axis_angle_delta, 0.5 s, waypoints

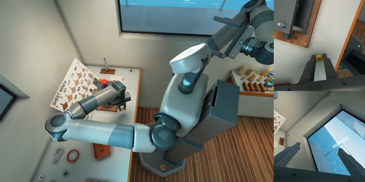R 55 -267 1406, 95 -30 -8, -17 -72 67, 128. L 390 77 897, 0 0 -100, -68 -73 0, 24. Base. Camera 86 430 1783, 26 -50 -82, -89 -45 0

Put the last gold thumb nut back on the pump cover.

right position: 0.0 0.0 0.0
left position: 5.8 -1.9 12.2; rotation: 0.00 0.01 1.00 28.9; gripper: 0.0
base: 0.0 0.0 0.0
